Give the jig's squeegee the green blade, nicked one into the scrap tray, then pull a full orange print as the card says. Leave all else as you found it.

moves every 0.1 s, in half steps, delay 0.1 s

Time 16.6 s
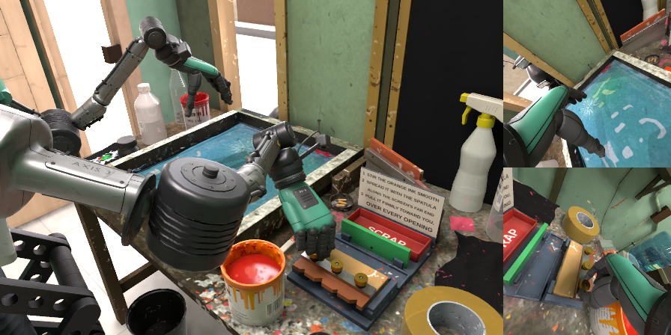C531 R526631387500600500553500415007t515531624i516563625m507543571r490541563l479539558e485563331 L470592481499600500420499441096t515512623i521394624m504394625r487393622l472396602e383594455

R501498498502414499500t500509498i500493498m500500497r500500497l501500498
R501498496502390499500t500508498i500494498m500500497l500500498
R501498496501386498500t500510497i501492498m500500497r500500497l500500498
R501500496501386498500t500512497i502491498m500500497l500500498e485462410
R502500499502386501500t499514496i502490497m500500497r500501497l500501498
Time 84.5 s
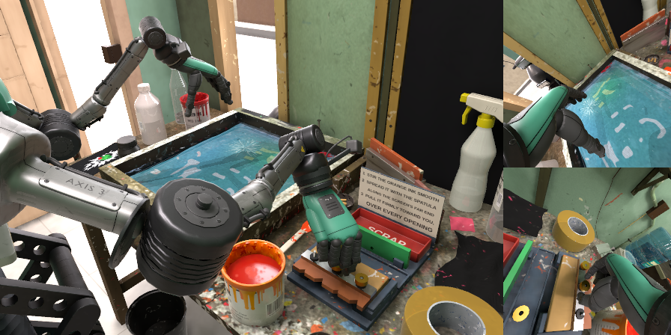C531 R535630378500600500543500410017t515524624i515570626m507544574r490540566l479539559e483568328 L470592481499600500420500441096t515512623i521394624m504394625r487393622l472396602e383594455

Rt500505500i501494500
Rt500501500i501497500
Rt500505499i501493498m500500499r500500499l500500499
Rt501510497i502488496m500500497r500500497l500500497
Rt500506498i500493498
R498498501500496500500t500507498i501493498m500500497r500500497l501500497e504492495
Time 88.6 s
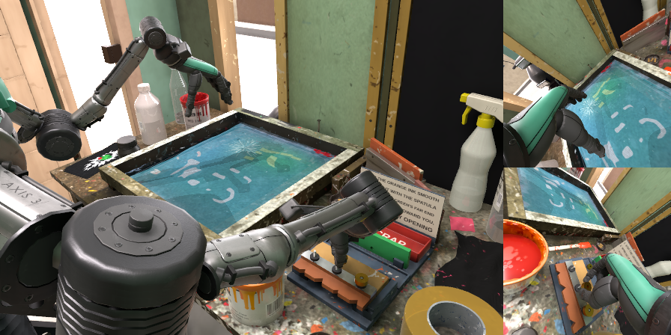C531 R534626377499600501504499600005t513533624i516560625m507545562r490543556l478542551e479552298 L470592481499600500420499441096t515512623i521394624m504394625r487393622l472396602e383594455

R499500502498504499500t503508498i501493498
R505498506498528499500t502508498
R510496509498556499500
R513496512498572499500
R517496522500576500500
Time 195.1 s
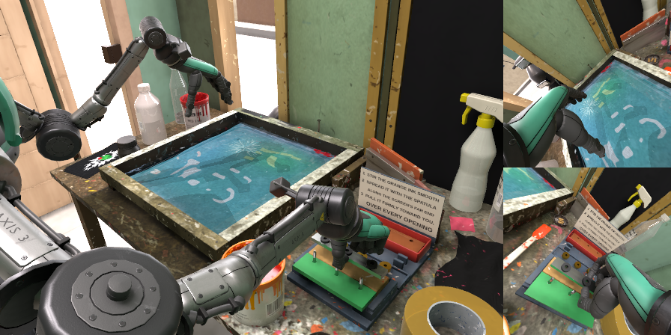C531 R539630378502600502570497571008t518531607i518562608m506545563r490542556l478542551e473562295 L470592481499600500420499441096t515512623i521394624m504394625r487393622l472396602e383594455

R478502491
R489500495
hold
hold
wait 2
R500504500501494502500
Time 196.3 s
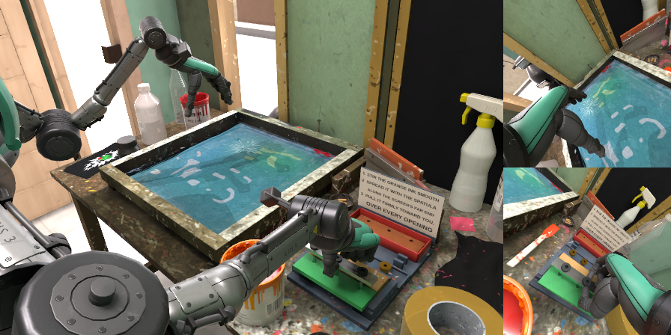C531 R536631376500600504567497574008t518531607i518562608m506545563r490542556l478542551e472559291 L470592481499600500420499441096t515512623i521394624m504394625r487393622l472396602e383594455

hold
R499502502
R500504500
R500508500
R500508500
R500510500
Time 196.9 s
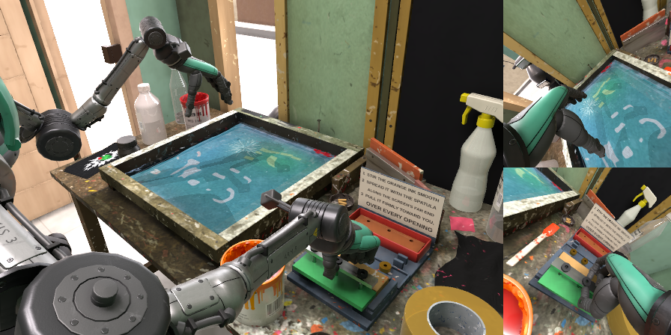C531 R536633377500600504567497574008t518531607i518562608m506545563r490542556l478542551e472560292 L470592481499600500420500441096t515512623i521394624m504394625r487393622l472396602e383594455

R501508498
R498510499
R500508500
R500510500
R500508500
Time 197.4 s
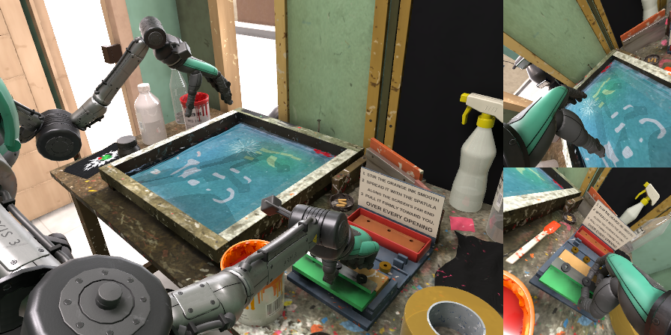C531 R536636376500600504567497574008t518531607i518562608m506545563r490542556l478542551e472561292 L470592481499600500420500441096t515512623i521394624m504394625r487393622l472396602e383594455

R498510501
R500510500
R500510500
R500510500
hold
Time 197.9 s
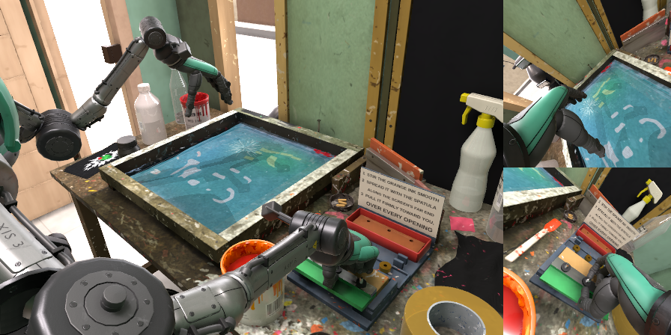C531 R536638377500600504567497574008t518531607i518562608m506545563r490542556l478542551e472563293 L470592481499600500420500441096t515512623i521394624m504394625r487393622l472396602e383594455

R500498500
Rt499505497r500501500
hold
hold
hold
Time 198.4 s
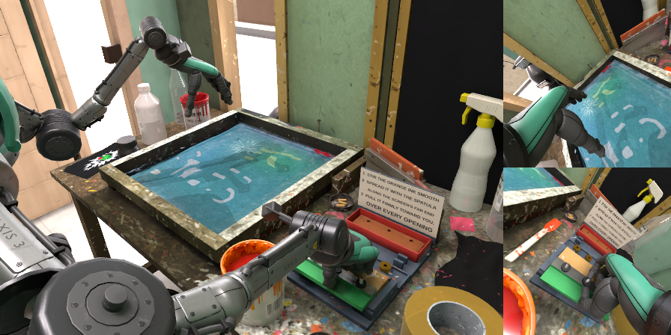C531 R536639377500600504567497574008t518531607i518562608m506545563r490543556l478542551e472563293 L470592481499600500420499441096t515512623i521394624m504394625r487393622l472396602e383594455

hold
R498498499t499505498i501493497
Rt500502499i501497499
R500496500t500499500i500501500
R500494500
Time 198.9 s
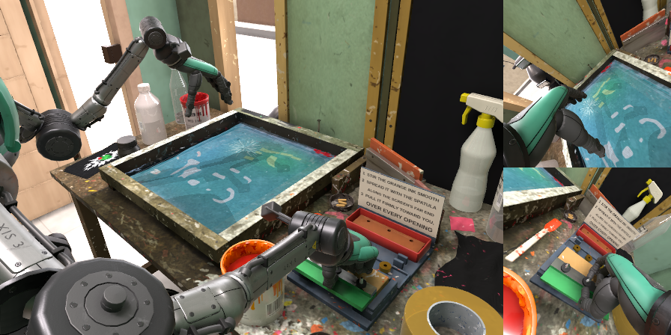C531 R536638377500600504567497574008t518531607i518562608m506545563r490543556l478542551e472563293 L470592481499600500420500441096t515512623i521394624m504394625r487393622l472396602e383594455

R500490500t500498500i499502500
R500486500t500497500i500502500
R501474498t500495500i500505500m500500502r500499501l500499501
R500460500t500497500m500499506r500500503l500500503
R500450500i499503499m500498507r500499504l500499504
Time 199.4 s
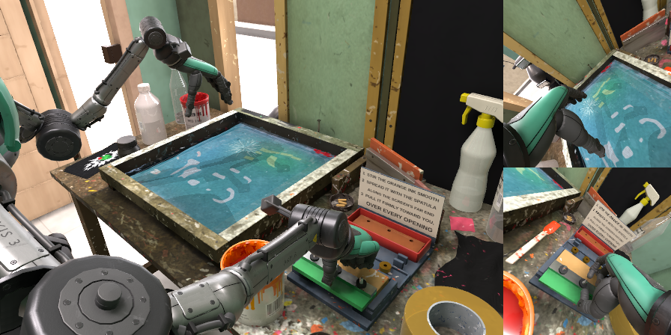C531 R536634376501600504567496574015t518526607i518567608m506544564r490542557l478541552e472561292 L470592481499600500420499441096t515512623i521394624m504394625r487393622l472396602e383594455

R500448500t499500500m500499507r500499503l501497504
R498458499m500500505r500497504l501498505
R498470499r500498504
R500486500m500501502
Rr500500502l500500502
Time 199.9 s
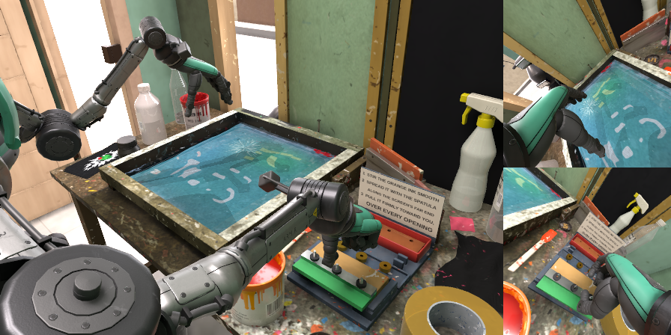C531 R536624377501600505567496574016t517525607i517569607m506543573r490540563l478539558e472556290 L470592481499600500420500441096t515512623i521394624m504394625r487393622l472396602e383594455

R500500500r500500502
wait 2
Rt501498504i499504506
Rt501488513i498515515
Rt501475517i498528516
Rt498469511i499530508
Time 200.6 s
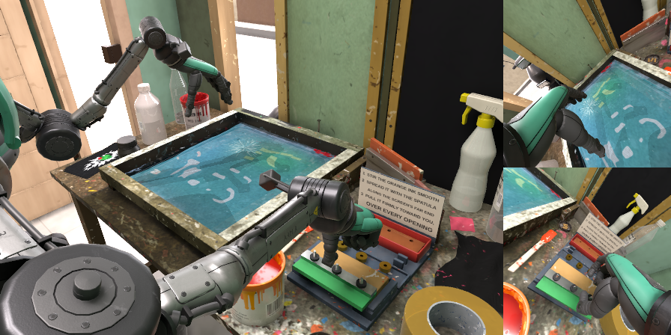C531 R536624377500600504567496574023t518522612i516575616m506544574r490540566l478539560e472556290 L470592481499600500420500441096t515512623i521394624m504394625r487393622l472396602e383594455

Rt498476503
Ri501508499
Rt499494499
hold
hold
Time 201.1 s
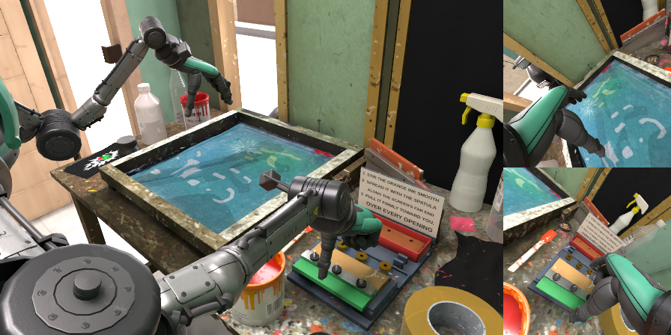C531 R536624377500600504567496574072t515488623i515606624m506544574r490540566l478539560e472556290 L470592481499600500420500441096t515512623i521394624m504394625r487393622l472396602e383594455

R502500509496500501500t500510501i500495501
R502500521491500502500t500512502i500490502
R504502537t500512501i500488501
R505504547496506501500t500512500i500487500
R507506554498538501500t500511500i500489500e507556552
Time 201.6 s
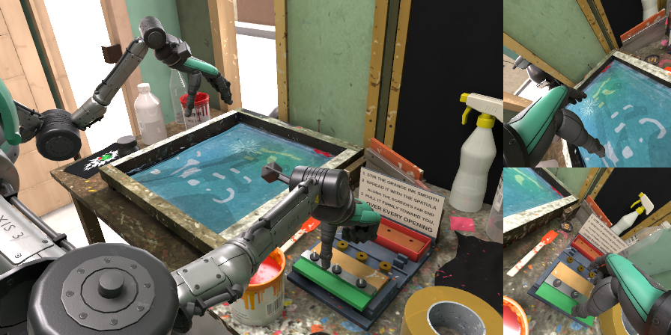C531 R536624382499600500568500574053t515500625i515593626m506544574r490540566l478539560e473560294 L470592481499600500420500441096t515512623i521394624m504394625r487393622l472396602e383594455

R508506557498576499500t500511500i500488500e504570570
R508508559498604499500t500512500i500488500
R511504562499614498500t500510500i500488500
R513512556499618498500t500508500i500495500
R513522548496616499500t500501500i500496500
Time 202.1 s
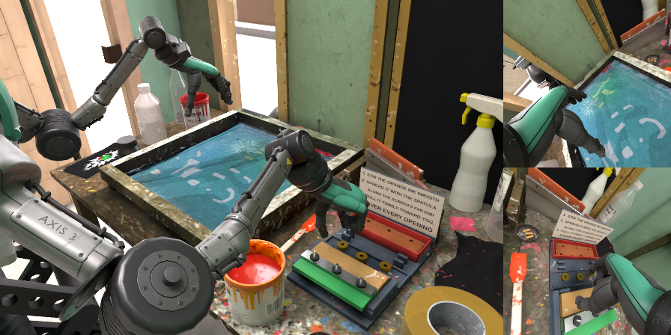C531 R539626397499600501600501506027t515518625i515575625m506544574r490540566l478539560e475576315 L470592481499600500420500441096t515512623i521394624m504394625r487393622l472396602e383594455

R511534534496602499500t500502500
R510540524498580499500t500502499i500496499r500501500
R509536513498548499500t500501500i500499500
R506524508t500501500
R503512503
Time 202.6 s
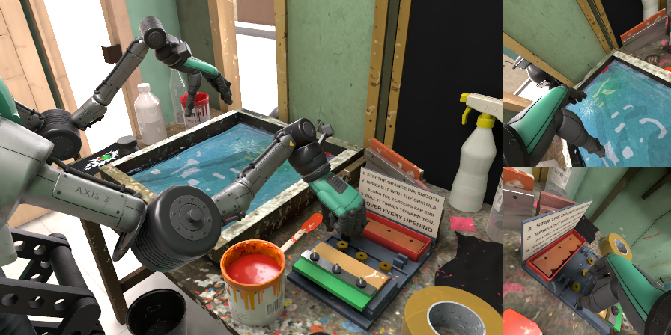C531 R542635404499600500580501440022t515521624i515572625m506544574r490540566l478539560e473581347 L470592481499600500420500441096t515512623i521394624m504394625r487393622l472396602e383594455

R500504500
hold
hold
hold
R502508501t500502500i500499500
R502518501t500506499i500494499m500500499l501500499
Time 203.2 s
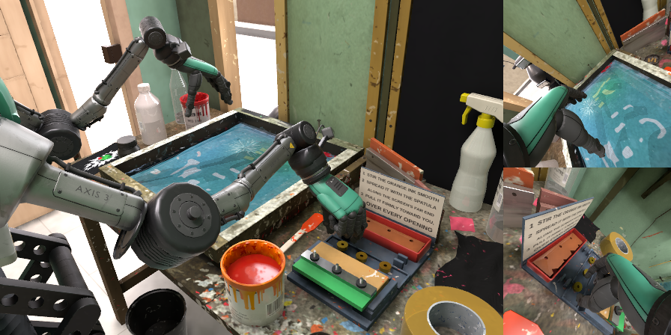C531 R542636404500600500580500441022t515521624i515572625m506544574r490541566l478539560e473581349 L470592481499600500420499441096t515512623i521394624m504394625r487393622l472396602e383594455

R502526501t500502500i500498500m500499500l501500500e500498506
R500530500t500503500i500497500
R502522501t499499500i499501500m500500501
R499514502
R499504502t500499500
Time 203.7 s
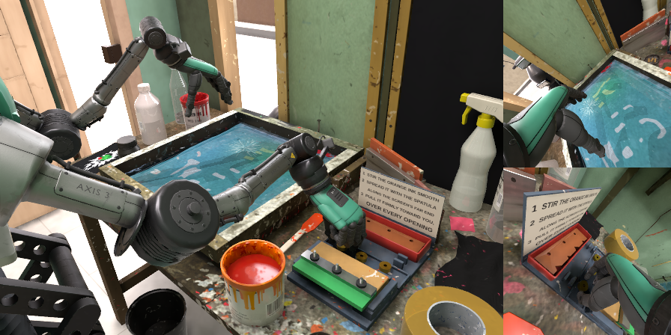C531 R542642404500600500580500441017t515525624i515569625m507543574r490541566l479539560e472581350 L470592481499600500420500441096t515512623i521394624m504394625r487393622l472396602e383594455

hold
hold
Rt500505500i500496500
hold
Ri500496500
Rt500504500i500496500
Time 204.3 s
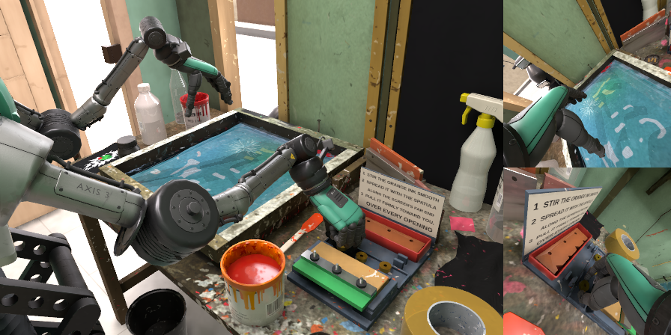C531 R542643404500600500581500441012t515528624i515566625m507544574r490541566l479539560e472581351 L470592481499600500420499441096t515512623i521394624m504394625r487393622l472396602e383594455

Rt500500499i500499500
Rt500505499i501495499m500500499l500500499
Rt501512497i502489497m500500497r500500497l500500497
Rt502516496i503484495
Ri502485495m500500497r500500497l501500497
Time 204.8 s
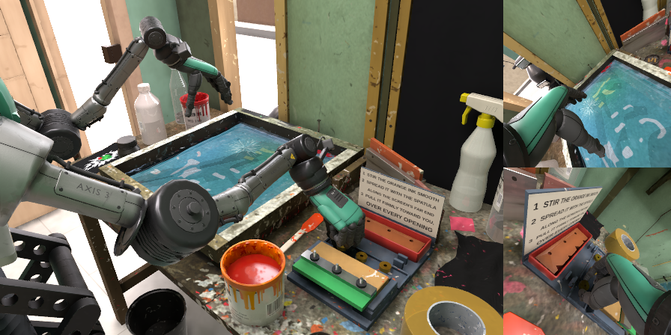C531 R542643404500600500581500441008t515531624i516564625m507544572r490541564l479539558e472581351 L470592481499600500420499441096t515512623i521394624m504394625r487393622l472396602e383594455

Rt502515495i502484495m500500497r500500497l501501497
Ri502485495m500500497
Rm500500497r500500497l500500498
Rm500500497r500500497l500500498
R500496500
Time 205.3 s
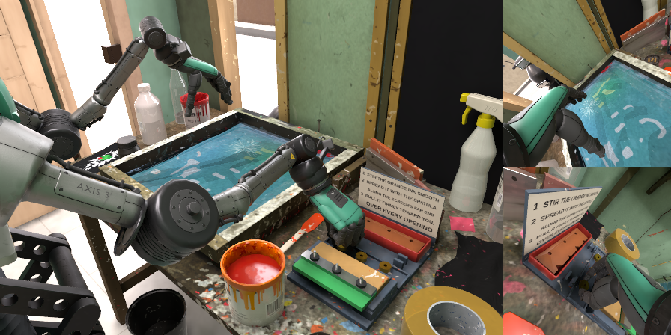C531 R542643404500600500580500441007t515532624i516563625m507544568r490540560l479540554e472581351 L470592481499600500420500441096t515512623i521394624m504394625r487393622l472396602e383594455

R500490500m500500497r500501498l500501498
R500480500500496500500
R500470500500488500500
R499462498500460500500m500501498r499501499l500501499
R497460495502424499500
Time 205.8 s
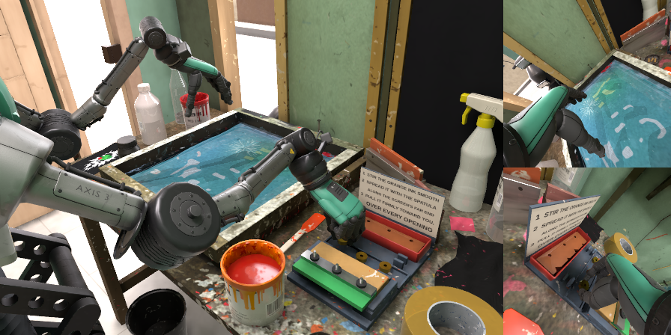C531 R542638404500600500584500446007t515532624i516563625m507544564r491541557l479541552e473581348 L470592481499600500420499441096t515512623i521394624m504394625r487393622l472396602e383594455

R494460492502398499500e515490377
R489462488502388501500r500501499e514474375
R482464484502388501500e509462384
R479468479502388499500e506454395
R476474476502390499500
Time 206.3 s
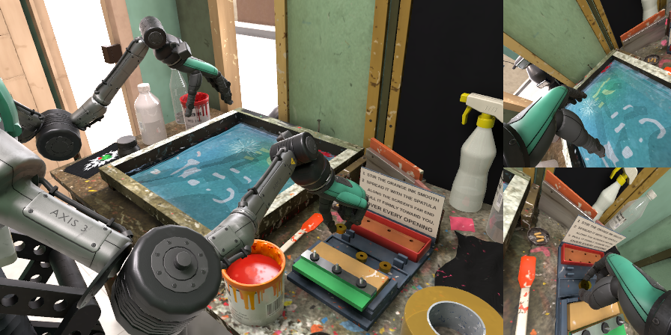C531 R539628402500600499594501534007t515532624i516563625m507545563r490542556l478542551e476577321 L470592481500600500420500441096t515512623i521394624m504394625r487393622l472396602e383594455

R476482476504398501500
R478486475504404501500e506458458
R479492473504406501500
R479496473504406501500
R475498472504400501500t503515496
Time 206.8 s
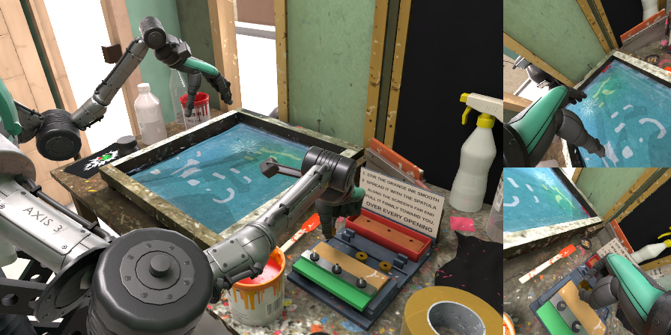C531 R533625395500600499532501595007t515532624i516563625m507545563r490543556l478542551e478566306 L470592481499600500420499441096t515512623i521394624m504394625r487393622l472396602e383594455

R474498469502394501500
R474500469502388501500
R474504474504386501500
R479506479502386501500
R486504485500390500500e529482598
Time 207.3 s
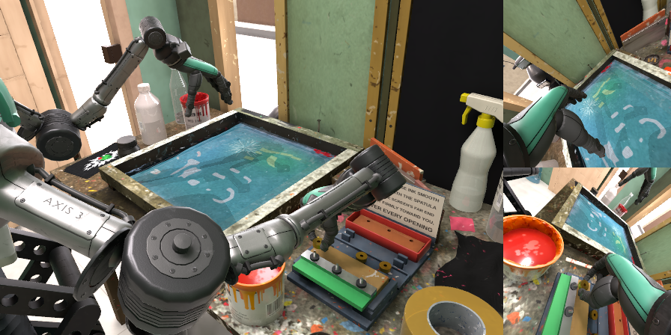C531 R527626387501600500440500580007t516531624i516563625m507545563r490543556l478542551e481568316 L470592481499600500420500441096t515512623i521394624m504394625r487393622l472396602e383594455

R492500493499420502500e522476580
R498496499499462502500
hold
hold
hold
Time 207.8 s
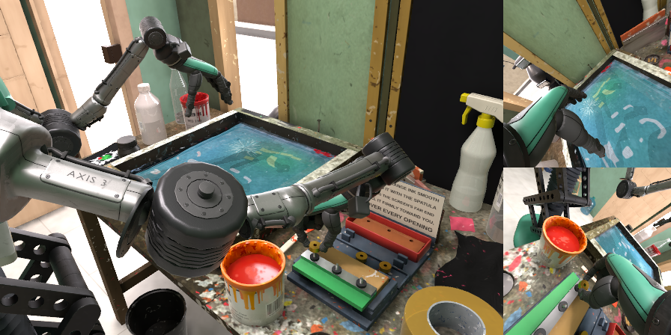C531 R525626386500600500410500544007t516531624i516563625m507545563r490543556l478542551e484564330 L470592481499600500420500441096t515512623i521394624m504394625r487393622l472396602e383594455

R500500500
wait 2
R498504499
R500508500
R500510500
R500508500
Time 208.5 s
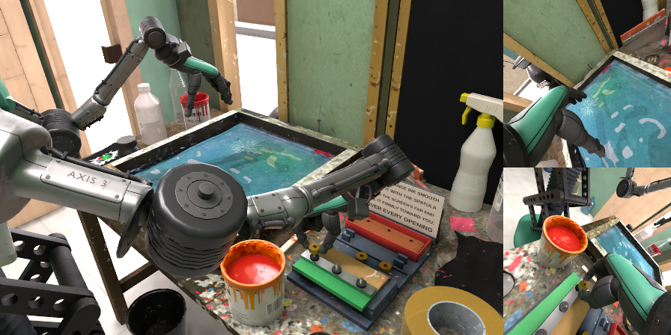C531 R525627386500600500411500545007t516531624i516563625m507545563r490543556l478542551e484565331 L470592481499600500420500441096t515512623i521394624m504394625r487393622l472396602e383594455

hold
hold
hold
hold
R499504502
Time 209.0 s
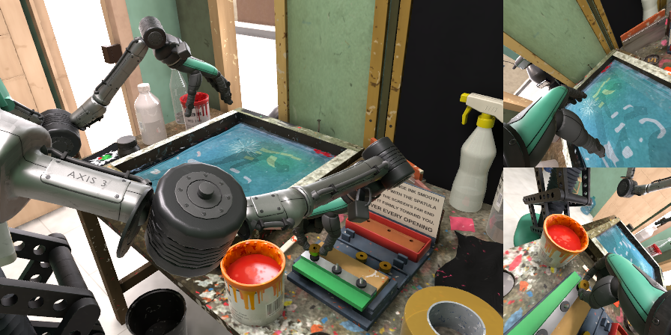C531 R525628386500600500410500545007t516531624i516563625m507545563r490543556l478542551e484565331 L470592481500600500420500441096t515512623i521394624m504394625r487393622l472396602e383594455

R500506500
R500506500
R500500500
hold
R500496500
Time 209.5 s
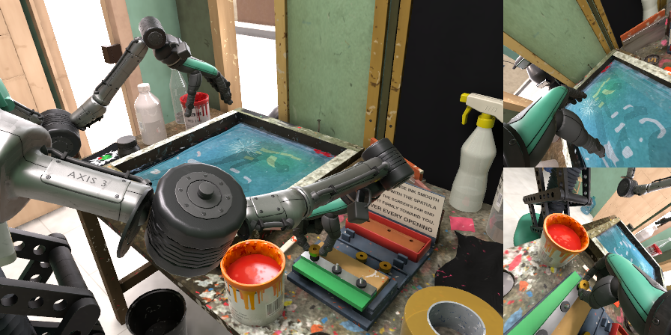C531 R525629386500600500410500545007t516531624i516563625m507545563r490543556l478542551e484565331 L470592481499600500420500441096t515512623i521394624m504394625r487393622l472396602e383594455

hold
hold
hold
R500500500
R500502500
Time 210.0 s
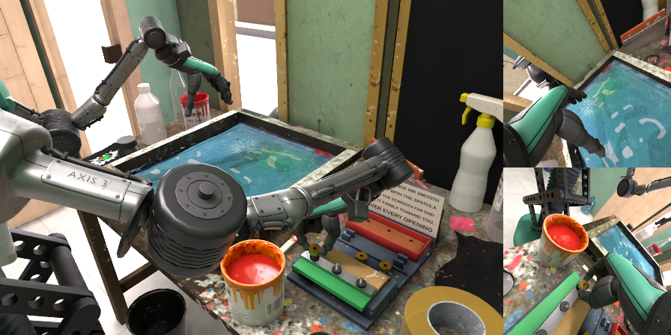C531 R525628386500600500411500545007t516531624i516563625m507545563r490543556l478542551e484565331 L470592481499600500420500441096t515512623i521394624m504394625r487393622l472396602e383594455

R500504500
R500506500
R500506500
R500506500
hold
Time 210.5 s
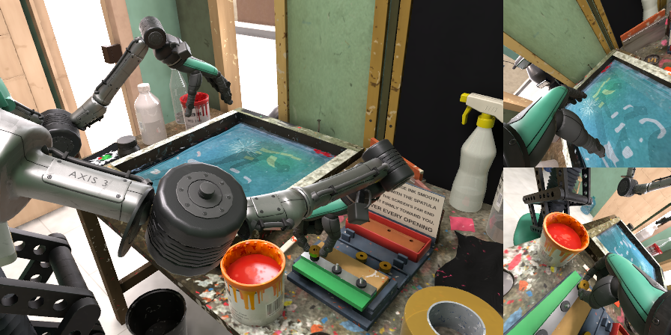C531 R525629386500600500411500545007t516531624i516563625m507545563r490543556l478542551e484565332 L470592481499600500420500441096t515512623i521394624m504394625r487393622l472396602e383594455

hold
R501500498
Rt503513496i501488496
Rt502507498i500493498
R501500498500524500500t502506498
R500502500500568500500t503505499i501494499
R499502498499602502500t502506498i501493498
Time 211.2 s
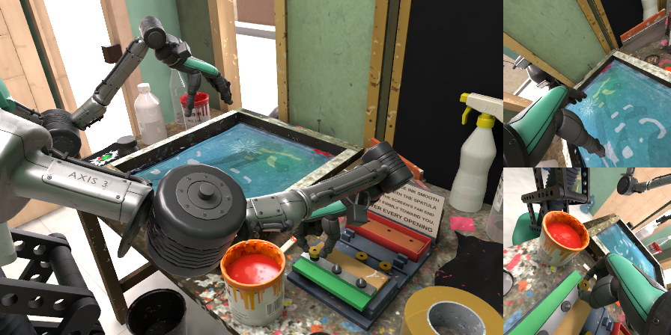C531 R525630386500600500413500550008t516532624i515564625m507545563r490543556l478542551e484566330 L470592481499600500420499441096t515512623i521394624m504394625r487393622l472396602e383594455

R499500498499614502500t501508498i501491498
R501500498499614502500t501509498i501489497e466486388
R501502498499610502500t501511497i502487496
R499502498500602500500t501513496i502484495
R499502498500592500500i503483495
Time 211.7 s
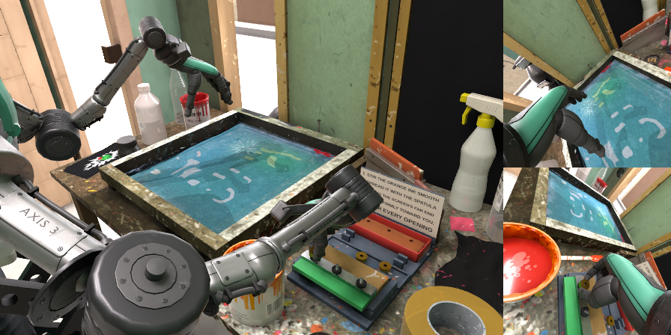C531 R525630386500600499490501600007t517533624i515564625m507545563r490543556l478542551e476566303 L470592481500600500420499441096t515512623i521394624m504394625r487393622l472396602e383594455

R499502498500584500500t501513496
R499502498500582500500
R499502498500582500500
R499502496498582501500
R499502496498590501500
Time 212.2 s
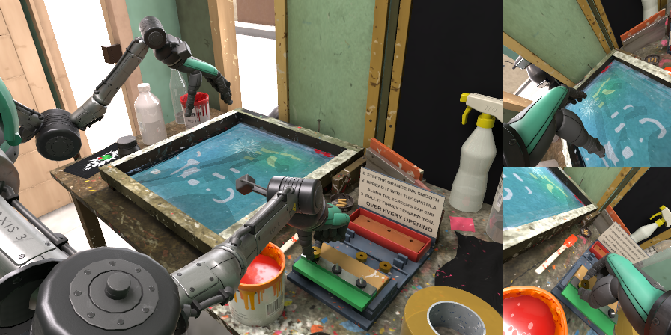C531 R525630386500600500562500579006t517533624i516564625m507545563r490543556l478542551e473561294 L470592481499600500420499441096t515512623i521394624m504394625r487393622l472396602e383594455

R499502496498604499500
R499502496498614499500
R499502496498616499500
R499502498496614501500
R498502499495614503500
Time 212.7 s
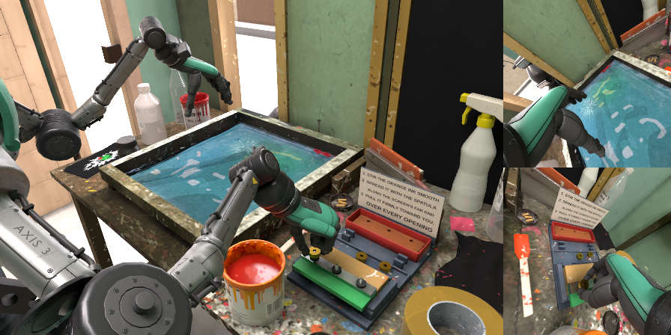C531 R525630386500600502600500498007t518532624i516563625m507545563r490543556l478542551e472575305 L470592481499600500420500441096t515512623i521394624m504394625r487393622l472396602e383594455

R498502499495604503500t499515495i501486495
R496502499498588501500
R496502501498578501500e505506575
R496502499498558501500e521480548
R498502499498528501500
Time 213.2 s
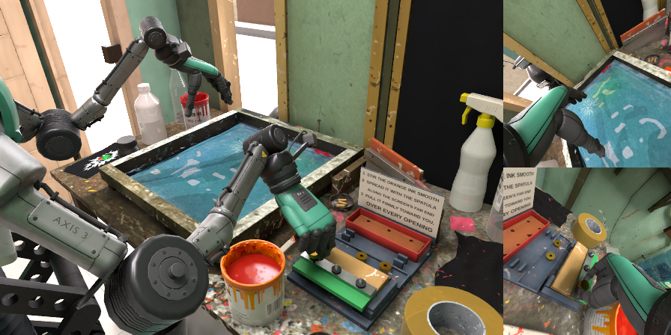C531 R525630386500600501562500422007t517531624i515562625m507545563r490543556l478542551e471585329 L470592481499600500420500441096t515512623i521394624m504394625r487393622l472396602e383594455

hold
hold
hold
R501502502500502500500t500508498i501493498
R503504503500496500500t501500500i500499500
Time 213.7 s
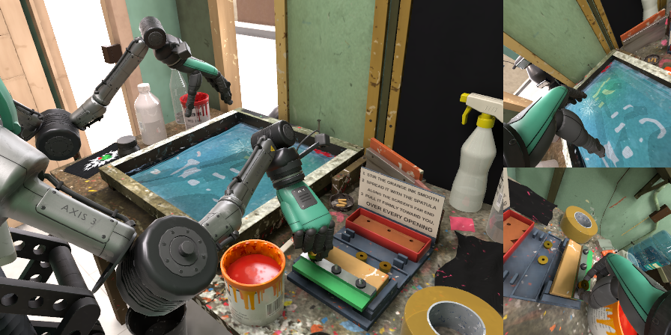C531 R525630386500600500552500414007t517531624i515562625m507545563r490543556l478542551e473582332 L470592481499600500420499441096t515512623i521394624m504394625r487393622l472396602e383594455

R503504503502458501500t500499500i500501500
R502502501502412501500t500499500i500502500e508480417
R500500500502388499500t499498500i500502500
R496500499502384499500t499498500i500502500
R496498499502384499500t499495500i500504500m500499504r500500503l500500502e498444393
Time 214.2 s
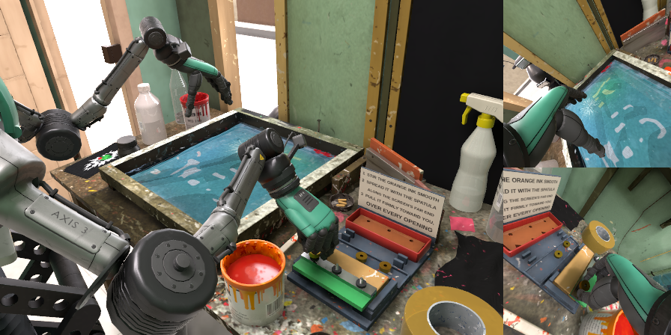C531 R525631387500600500586500449011t517528624i515565625m507545563r490543556l478542551e475579319 L470592481499600500420499441096t515512623i521394624m504394625r487393622l472396602e383594455

R498498501502384499500t499496500m500498507r500499504l500499503
R498498501502384501500m500498507r500498507l501498506
R496496501502386501500t499499500i500501500m499500506
R498496499504398499500i500501500m499500502r500500503l500500503e502442459
R500496500504412499500m500500502r500500502l500500502
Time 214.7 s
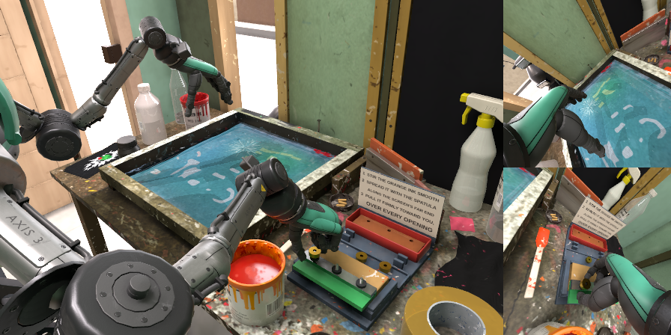C531 R524631386499600498588502548017t516524624i515569625m507543571r490541563l479540557e474564297 L470592481500600500420500441096t515512623i521394624m504394625r487393622l472396602e383594455

R502496501504420499500m500500502r500500502l500500502
R502498501504424499500
R504496499504426499500r500500502
R502496499502424499500m500501501
R502498501502416499500
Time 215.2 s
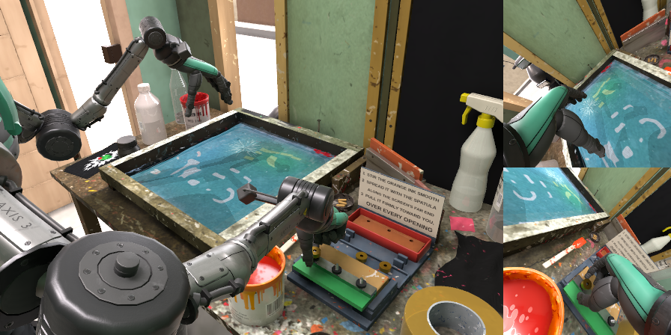C531 R525631386500600499534501594017t515524624i515570625m506543573r490541565l478540559e475558295 L470592481500600500420500441096t515512623i521394624m504394625r487393622l472396602e383594455

R502498501504408499500
R500498500504400501500
R500498500502392499500l500499500e532518595
R502498501501386498500
R502498501501384498500
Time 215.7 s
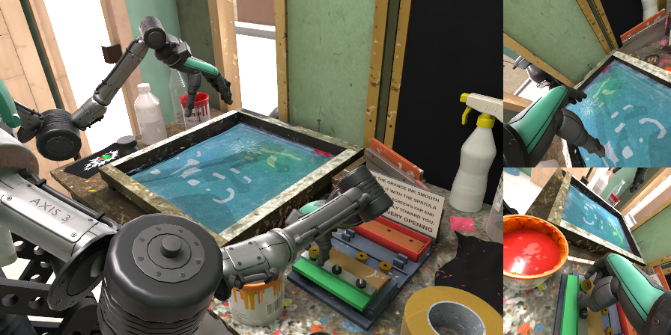C531 R525631385500600501453499588018t515524624i515570625m506543574r490541566l478539559e481565311 L470592481499600500420500441096t515512623i521394624m504394625r487393622l472396602e383594455

R500498500501410498500e522488602
R500496500498454499500
hold
R499500498498498499500
hold
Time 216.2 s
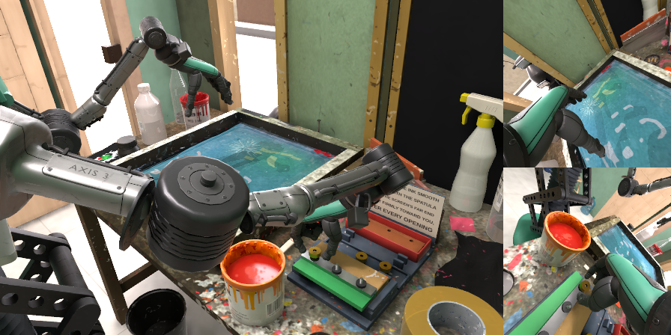C531 R525631386499600500410499544018t515524624i515570625m506543574r490541566l478539559e485563331 L470592481499600500420499441096t515512623i521394624m504394625r487393622l472396602e383594455

Rt500505500i500496500
hold
R500500500t500505500i500496500
Rt500504500i500496500
Ri500496500
